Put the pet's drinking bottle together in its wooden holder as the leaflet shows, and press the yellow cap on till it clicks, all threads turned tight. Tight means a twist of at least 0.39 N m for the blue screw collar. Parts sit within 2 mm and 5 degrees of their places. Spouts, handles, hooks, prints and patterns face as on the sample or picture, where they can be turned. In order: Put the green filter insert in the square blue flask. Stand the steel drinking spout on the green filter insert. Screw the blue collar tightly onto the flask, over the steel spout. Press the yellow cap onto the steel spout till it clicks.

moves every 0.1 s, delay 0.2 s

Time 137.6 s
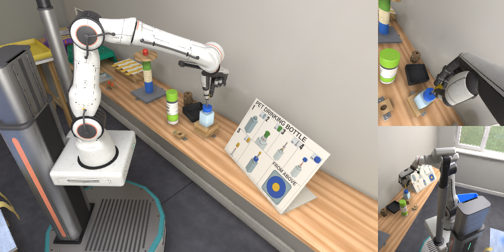C537 R524658516498600508526493596006t522552676i534580678m508579677r485560580l469559572e423568460

R499499500t500499500i500501500m500502500
Rt500499500i500502500m500502500
Rt500496500i500507500m500506500r500499502l500499502
Rt499488500i500513499m500513500r501496504
Rt499490500i499511499r500498508l501497507
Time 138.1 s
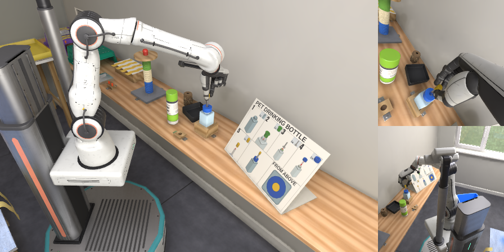C537 R524658517498600507526493596014t522548676i535584678m508583677r486560580l469559573e423568460

Rt499495500i499505500m501506501l501499504
R499499499r500500505l501498507
R499495499r500500503l501499506
R499488499r500500503l501498504
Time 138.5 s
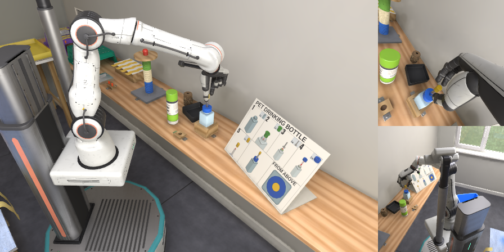C537 R524658517498600507526493596033t521539676i534594678m509593678r486557588l469557579e423568460

R499478499r500500503l501500502
R497471496t500496500i500504500m500504500r500500503l500500501
R488469488t500491500i500509500m500509500r500500503
R478473479t500487500i500513500m500513500
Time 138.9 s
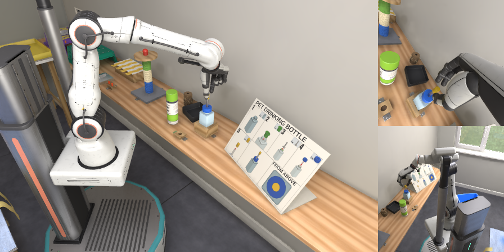C537 R523652516499600508526493596032t521540676i534593678m509593678r486557591l470555584e421567460

R471479472
R468484469
R470487471
R474489475
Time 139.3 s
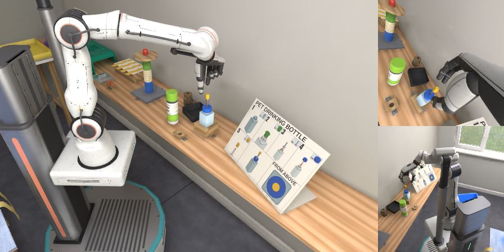C537 R514641507500600508526492596058t521527676i534606678m509606678r486557594l469555584e407566457

R481493482
R488496489
R495499495
hold
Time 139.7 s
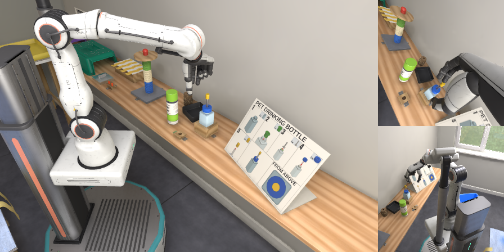C537 R505637498500600508526492596060t521526676i534607678m509607678r486557594l469555584e398566457

hold
hold
hold
hold
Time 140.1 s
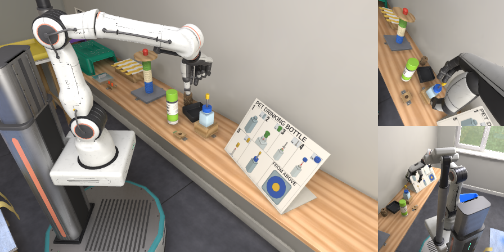C537 R504637497499600508526493596060t521526676i534607678m509607678r486557594l469555584e398566457

hold
hold
hold
hold
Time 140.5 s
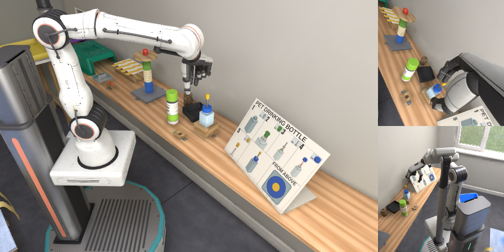C537 R504637497498600508526493596060t521526676i534607678m509607678r486557594l469555584e398566457

hold
hold
hold
hold
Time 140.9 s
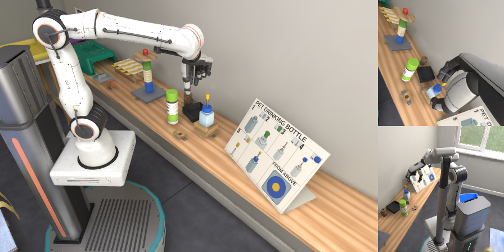C537 R504637497498600508526493596060t521526676i534607678m509607678r486557594l469555584e398566457

done
